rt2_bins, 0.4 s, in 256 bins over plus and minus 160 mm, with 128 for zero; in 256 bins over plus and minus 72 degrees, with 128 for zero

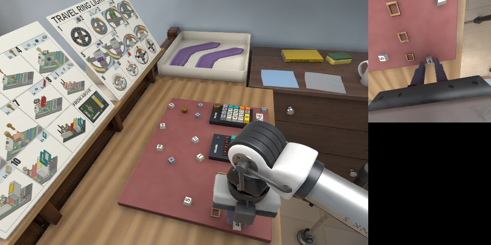R 576 249 925, 0 1 -100, -100 -9 0, 24. Camera 606 467 1387, 25 -70 -67, -96 -29 -6

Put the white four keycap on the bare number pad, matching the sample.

0 128 128 112 128 128 129 199
